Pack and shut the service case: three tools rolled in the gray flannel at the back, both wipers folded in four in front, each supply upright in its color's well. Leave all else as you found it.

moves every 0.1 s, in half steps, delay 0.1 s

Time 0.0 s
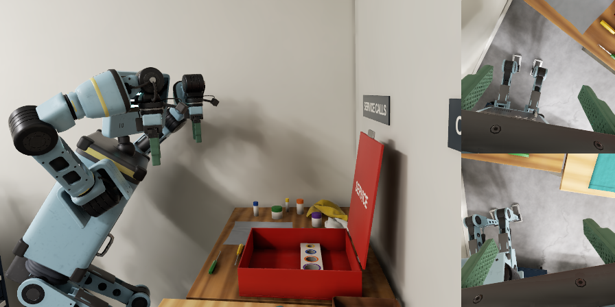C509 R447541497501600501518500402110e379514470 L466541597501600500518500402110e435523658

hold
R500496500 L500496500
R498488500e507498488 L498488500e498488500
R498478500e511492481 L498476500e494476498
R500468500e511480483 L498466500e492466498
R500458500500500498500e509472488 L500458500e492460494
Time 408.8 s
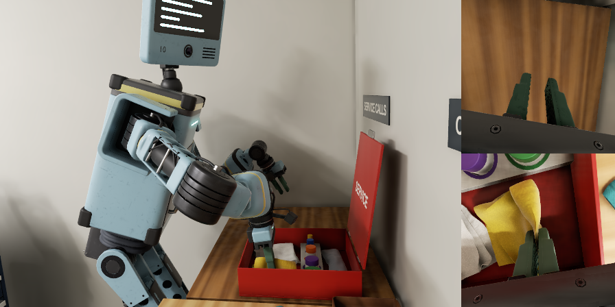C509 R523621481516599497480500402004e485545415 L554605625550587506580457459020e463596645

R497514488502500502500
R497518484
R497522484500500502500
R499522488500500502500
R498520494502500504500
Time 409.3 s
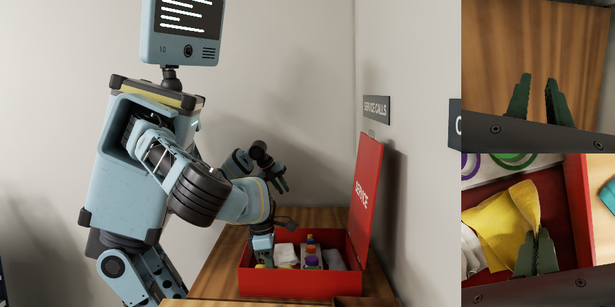C509 R522625477514599497480500402004e483545413 L554605625550587506580457459020e463596645

R498518496
R498514498
R500508500
R500504500
hold
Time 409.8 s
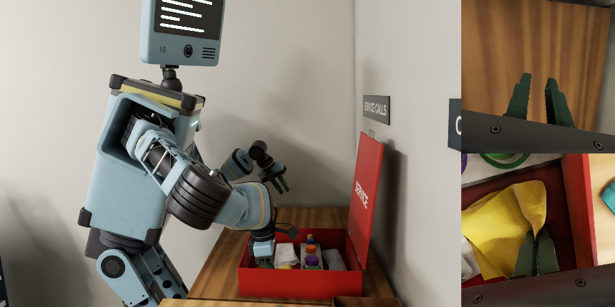C509 R522629477513599498480500402004e483546414 L554605625550587506580457459020e463596645

hold
hold
R500502500500500502510
R500502500500500502503
R502500500
R502498498500500500506
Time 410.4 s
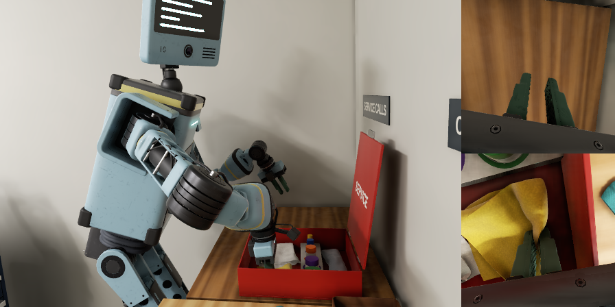C509 R522629477512599498480500402005e483547414 L554605625550587506580457459020e463596645

R500500498
hold
R500500500500500500509
R500496498
R498492498
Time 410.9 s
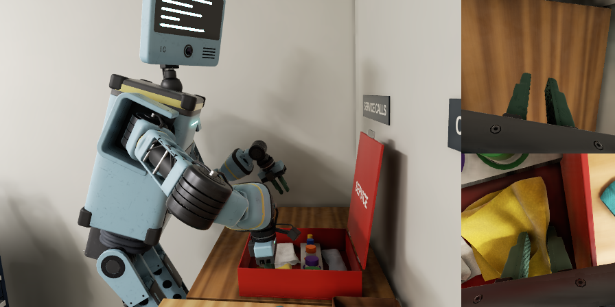C509 R522629476512599498480500402022e483547414 L554605625550587506580457459020e463596645

R498488496
R500484496
R500478494
R498474494
R498472494e496480492
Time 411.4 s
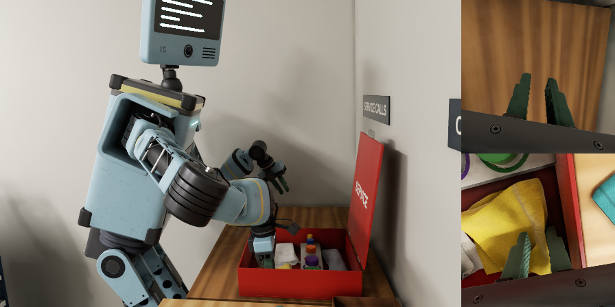C509 R521625475512599498480500402022e481545412 L554605625550587506580457459020e463596645

R498468496
R496462500
R492454504
R488448507
R483444511
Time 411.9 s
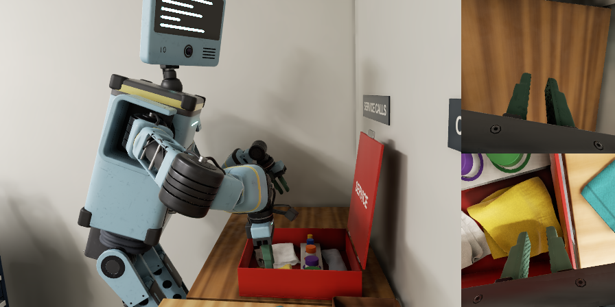C509 R520614475512599498480501402022e480540410 L554605625550587506580457459020e463596645

R479442517
R473444523
R471448524500500502500
R473456523
R481468517500498502500
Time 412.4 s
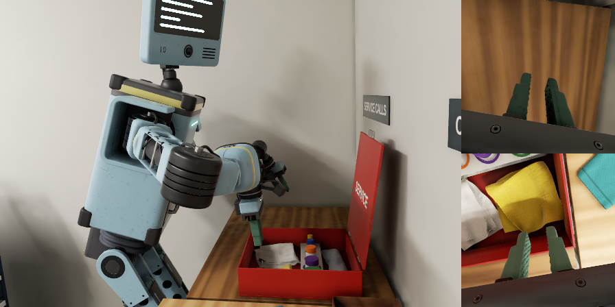C509 R514599480511599498480501402022e480536410 L554605625550587506580457459020e463596646

R489484509
R496494504
hold
hold
hold
R500510504500500502503e508498504
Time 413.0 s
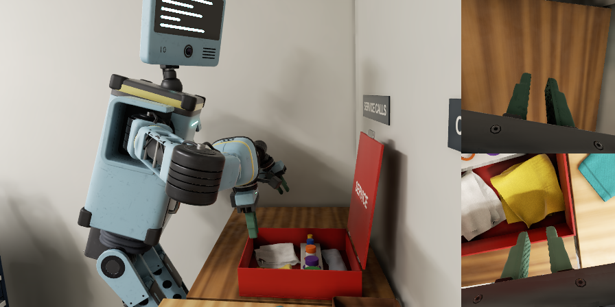C509 R512596482511599498481500402022e482535410 L554605625550587506580457459020e463596646

R497522510500498504500
R497536518502494508500
R495550526501490512500
R493558526501490512500
R493558522501492510500
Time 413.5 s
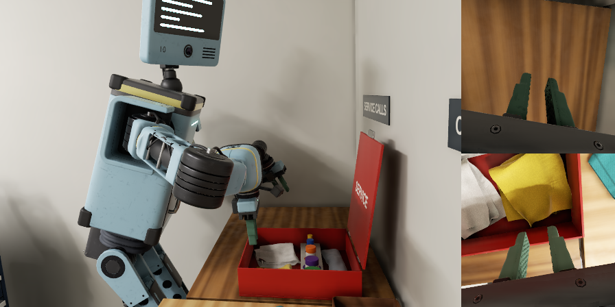C509 R511603486505600499485500401025e486538413 L554605625550587506580457459020e463596645

R495554514502496506500
R497552510502498504500
R498550506502498504500e505518510
R498548504502500504500e506516508
R500542502
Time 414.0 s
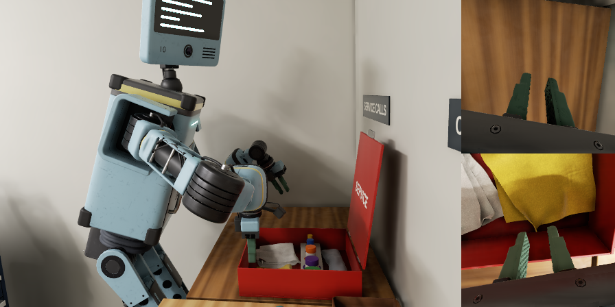C509 R510618490498600500489500401025e490546418 L554605625550587506580457459020e463596645

R498538502500500502500
R500528502
R498524500
R500518500
R500518500
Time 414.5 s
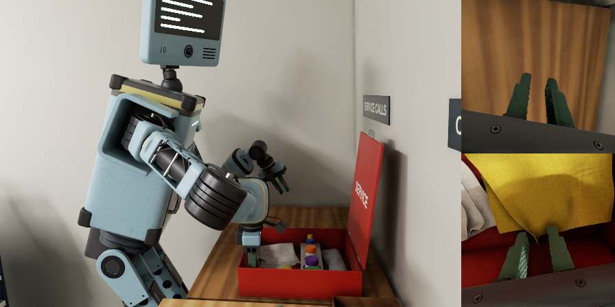C509 R509627490497600500489500401025e490550419 L554605625550586506580457459020e463596646

R498514500
R500508502
R500504500
R500502500
hold
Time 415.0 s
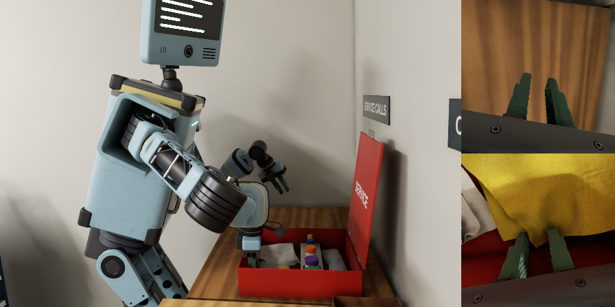C509 R509630490497600500489500401025e490551420 L554605625550587506580457459020e463596646

hold
R500502500502500500495
hold
hold
hold
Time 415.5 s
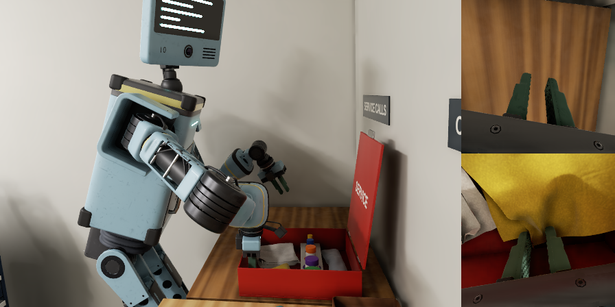C509 R509630490497600501489500401020e490551420 L554605625550587506580457459020e463596646

R500502500500500500490
R500502500500500500490
R500502500500500500497
hold
hold
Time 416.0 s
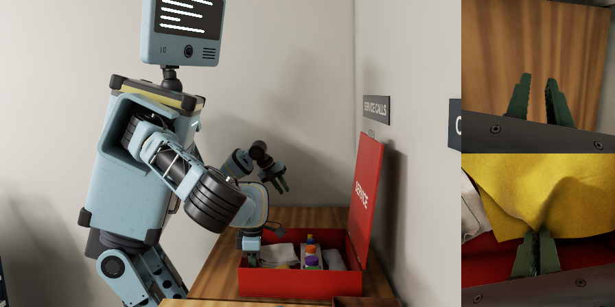C509 R509630490497600501489500401006e490551420 L554605625550587506580457459020e463596646

hold
R500502500500500500495
hold
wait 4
R500500500
R500498500500502500500
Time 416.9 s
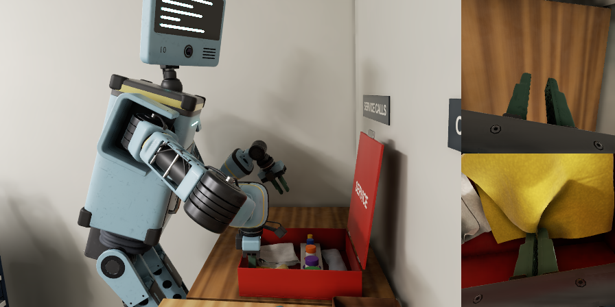C509 R509630490497600500489500401003e490551420 L554605625550587506580457459020e463596646

R502492500
R502488502500504500500
R502488504500506500500
R502488504
R504490508500504500500
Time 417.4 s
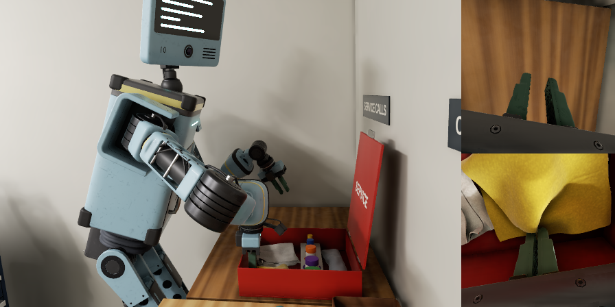C509 R509628490497600501486500401003e490551420 L554605625550587506580457459020e463596646

R505494512500506500500
R505498512500506500500
R505498510500506500500
R504498508
R502500506500502500500
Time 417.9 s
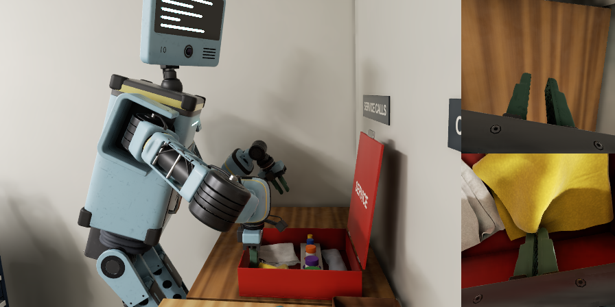C509 R511627493497600501481500402003e492551421 L554605625550587506580457459020e463596646

R502500504
hold
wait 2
R500500502500502500500
R502502506500504500500
R503502514500506502500
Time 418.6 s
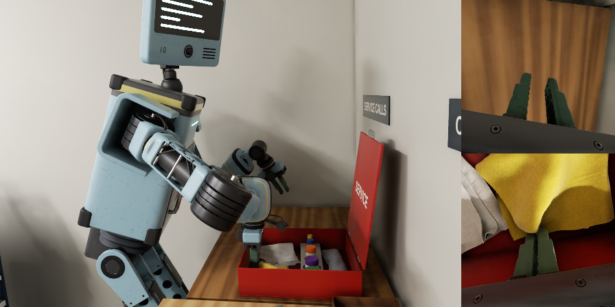C509 R511627494497600501480500402003e493552422 L554605625550587506580457459020e463596646

R505502518500508502500
R505504518500510500500e515504517
R505506518500510500500
R503506516500506500500
R501508514500504500510
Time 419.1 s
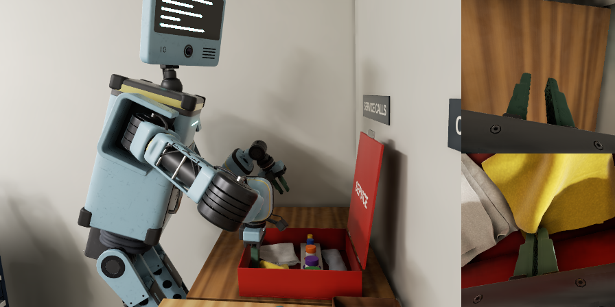C509 R512627499497600501473500404003e496553426 L554605625550586506580457459020e463596646

R503506510500504500506
R504504508500504500510
R502500506
R502498506500500500509
R502494508
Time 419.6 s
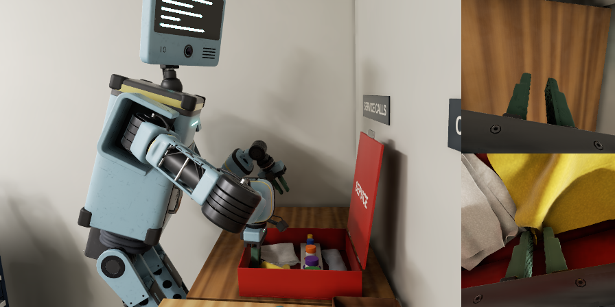C509 R513629501496600501470500405015e497555428 L554605625550587506580457459020e463596645

R503486510
R505472512500498498500
R506462508498498496500
R506452502498498494500
R508446494498498494500
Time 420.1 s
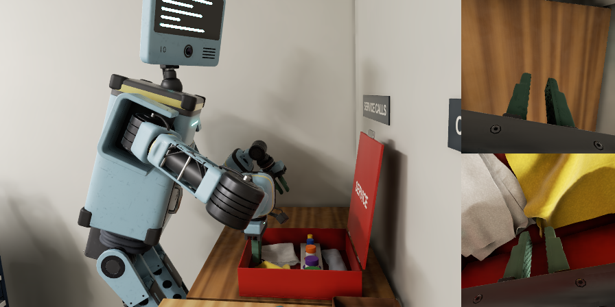C509 R514623504498600500471500404018e500554430 L554605625550587506580457459020e463596645

R511440477498496494500
R510438461498496492500e484454463
R511436447499496490500e470448454
R511436441497494490500e461450452
R514436437497494490500e455452453
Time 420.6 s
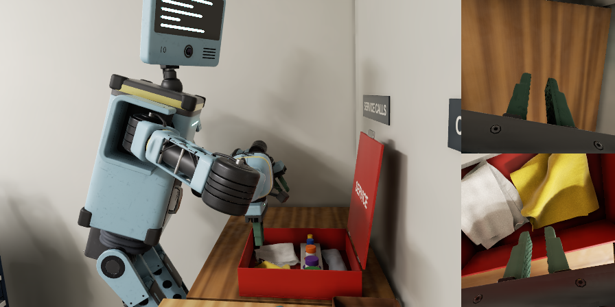C509 R517607496505600499474501403018e497544422 L554605625550587506580457459020e463596645

R513436439497494490500
R511438441497494490500
R511440445497496490500
R508456458496496494500
R505472474498498496500
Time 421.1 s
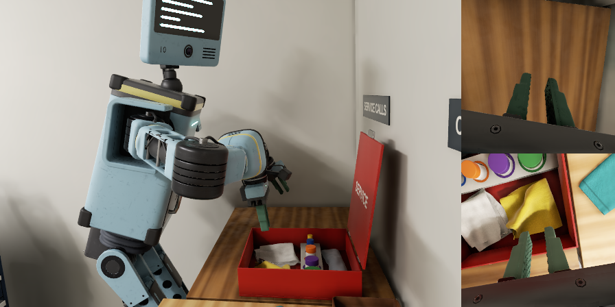C509 R520590480515599497479501402018e483532410 L554605625550586506580457459020e463596646

R505488488
hold
hold
R500500500
R500502500
R498508506
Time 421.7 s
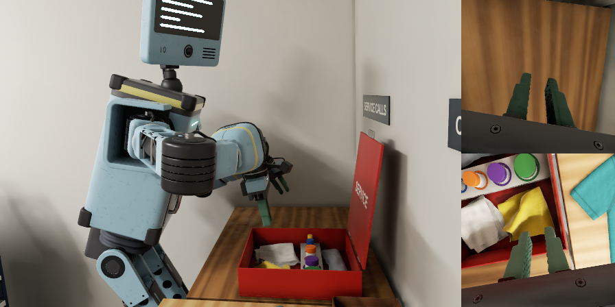C509 R521586477517598497480500402018e480530408 L554605625550587506580457459020e463596646

R493518514500500504500
R489532523502500506500
R486544531502500508500
R482552539501500510500
R482554541503500510500e535528526
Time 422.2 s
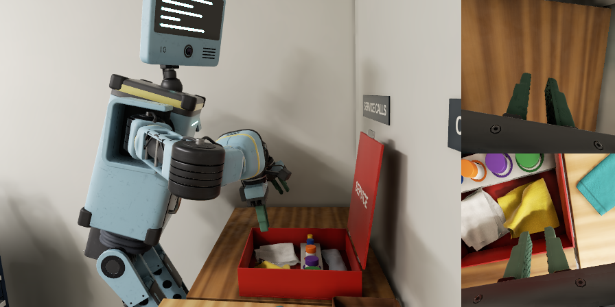C509 R519592481513599497480500402018e484534411 L554605625550587506580457459020e463596646

R482554539503500510500e531526526
R484548537503500510500
R486536529
R491524518502500504500
R496512508
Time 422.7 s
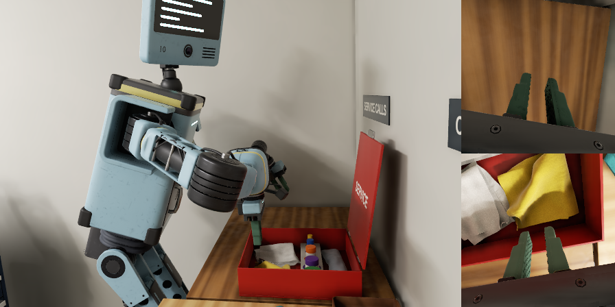C509 R514606491504600499480500402018e492541418 L554605625550587506580457459020e463596645

hold
hold
hold
R500508500500494500500
R500522500500488502503
R500540502500480502500
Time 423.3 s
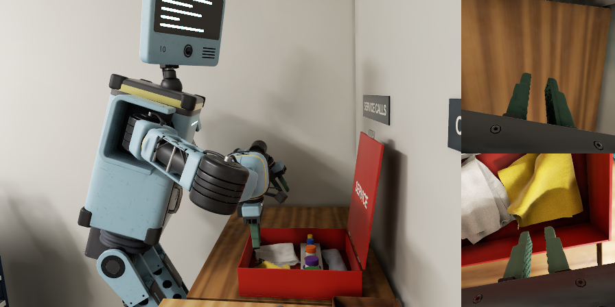C509 R514608492504600500482500402018e492542419 L554605625550587506580457459020e463596645

R500554504500474502505
R498560504500472504500
R500556502500474504500
R502546502500480502500
R506536502500486500500e508510508
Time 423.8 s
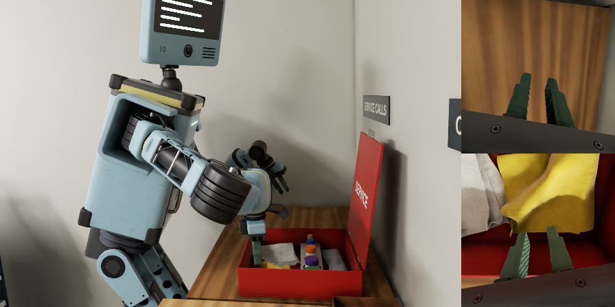C509 R513621493500600500504500400024e493548421 L554605625550587506580457459020e463596645

R510530503500492498500e508506508
R516522503500496496500
R524514503500498496500
R530508504500500496500
R536502504498502496500
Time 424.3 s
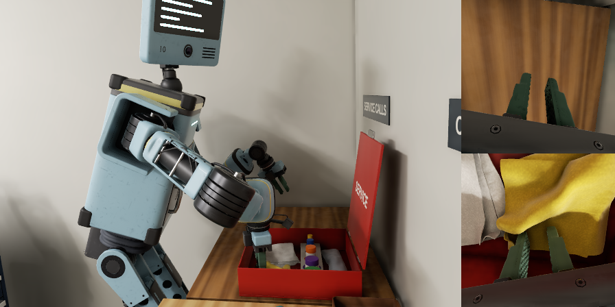C509 R517629493502600500512500401024e494550423 L554605625550587506580457459020e463596645

R536502502498504496500
R536500502500506496500
R538500502500506498500
R538500502500506498500
R538500502500506498500
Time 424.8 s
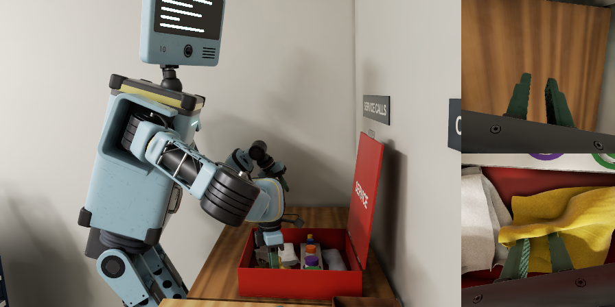C509 R526629494505600499508499400024e497551426 L554605625550587506580457459020e463596645

R538500504500506498500
R536498504500506498500
R530492502500506496500e512492507
R524484499500506496500
R514472499500508496500
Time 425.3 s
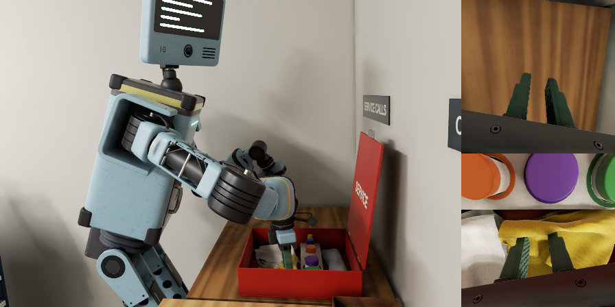C509 R536629495507600499502499400024e501551429 L554605625550587506580457459020e463596645

R504462494500508496500
R491448487500510496500
R479436483500512498500
R469426478500512496500
R465424474500514496500e474460465
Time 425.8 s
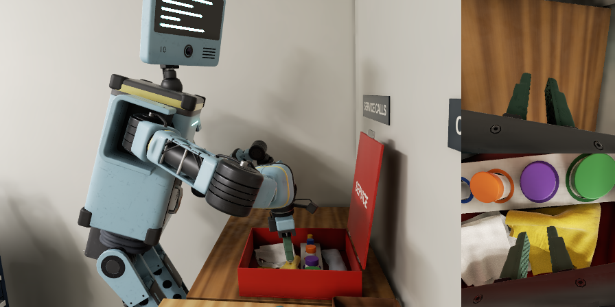C509 R536617493510599499493499400024e499546425 L554605625550586506580457459020e463596645

R463424474500514496500e472458464
R467430476500512496500
R475448481500510498500
R485466487500508500500
R492484496
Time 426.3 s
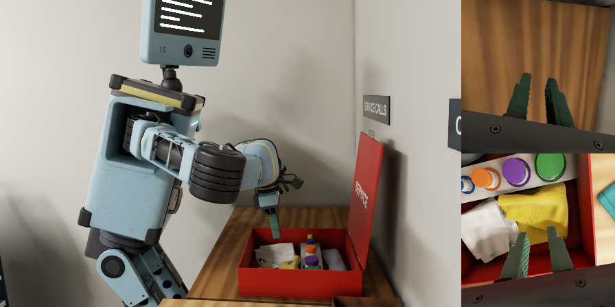C509 R527598486514599498482500402024e491536416 L554605625550586506580457459020e463596645

hold
hold
R500508506
R495516514
R490530528
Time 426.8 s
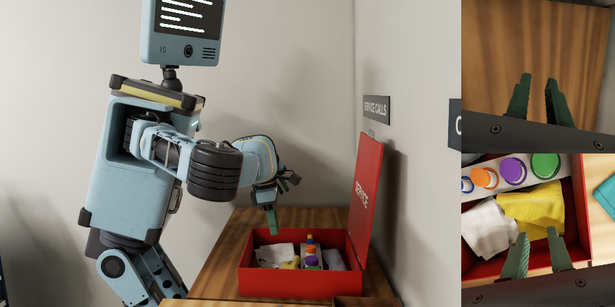C509 R526596486514599498480500402024e491536416 L554605625550587506580457459020e463596645

R486540537
R486546541
R486544541
R488532531
R493520520
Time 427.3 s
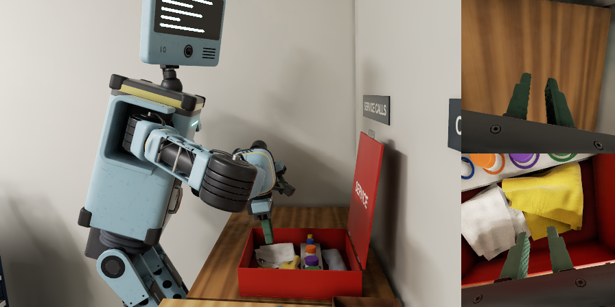C509 R523607496513599497480500402024e497544423 L554605625550587506580457459020e463596645

R495510510
R500504502
hold
R500500500
hold
R502502500500494500500e502492500
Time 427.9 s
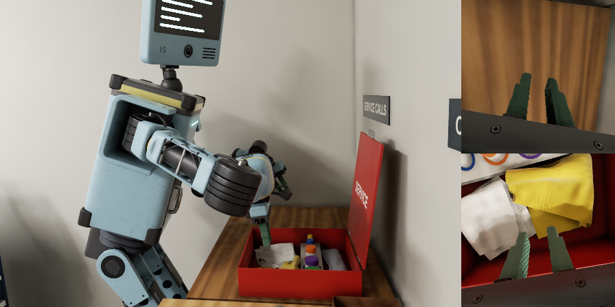C509 R522610498514599497480500402024e499546425 L554605625550587506580457459020e463596645

R504502500500488500500
R506504502498480502500
R506508502498470502500
R510508503498466502500
R510508503498464502500
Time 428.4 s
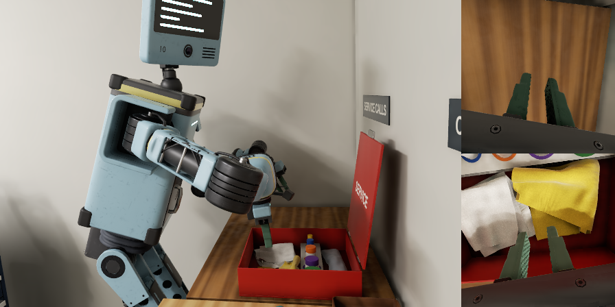C509 R523611499513599498495499400024e499545425 L554605625550587506580457459020e463596645

R510510505496464502500
R510510503496464502500
R510510503498464502500
R510508503498464502500
R510508503496464502500e512490507
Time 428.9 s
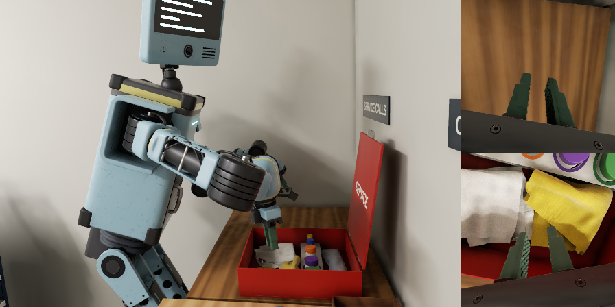C509 R526613499511599500529497404024e501544426 L554605625550587506580457459020e463596645

R510510503496462502500
R510510503498462502500
R508508502498464502500
R510508503498464502500
R510508503496464502500
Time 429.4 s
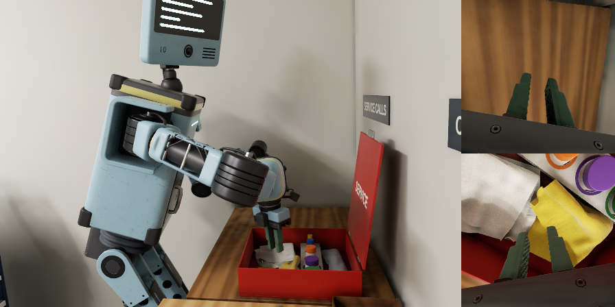C509 R528616500509600501560495420024e503542428 L554605625550587506580457459020e463596645

R510510503496464502500
R510510503498464502500
R510510503498464504500
R508508502496464504500e511490511
R510508503496464502500e511490511
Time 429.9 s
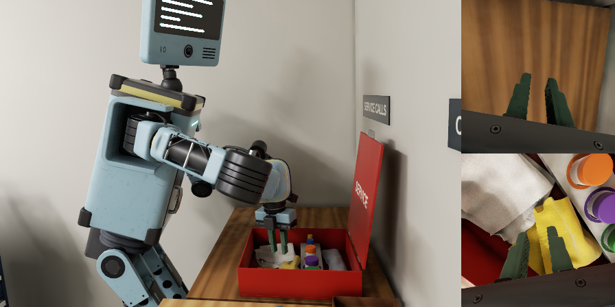C509 R531618501506600501583495445024e505542430 L554605625550587506580457459020e463596645

R510508503498464502500e510494509
R508512502498466502500e510498509
R508512502498468502500
R508514500498476502500
R508518500500486502500
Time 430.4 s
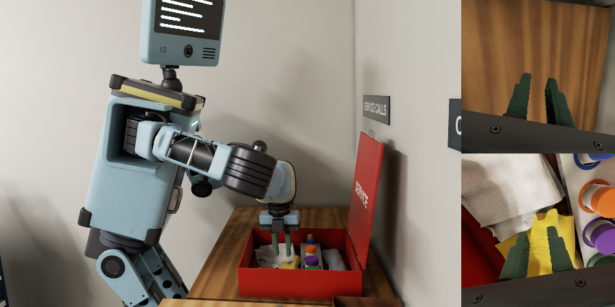C509 R533621501504600500597496474024e508540433 L554605625550587506580457459020e463596645

R506524500500494502500
R504526500500498502500
R502526500500500502500
R502524500502500502500
R504518500500500502500
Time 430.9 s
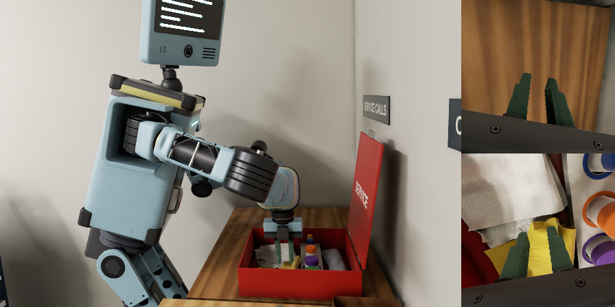C509 R535627501502600500598498481024e508543435 L554605625550587506580457459020e463596645

R502512500500500502500
hold
R500502500
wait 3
R500502500500500500496
hold
